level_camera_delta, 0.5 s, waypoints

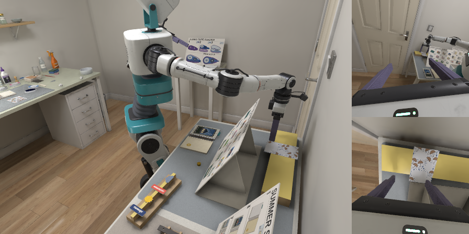R 434 605 887, -2 100 2, -47 1 -88, 106. L 24 288 1524, 73 35 -59, -47 -37 -80, 128. Base. Camera 704, -3 49 87, 100 6 0

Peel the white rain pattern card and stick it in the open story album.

R480503461498497498500 L500500500500500500500 B500500501
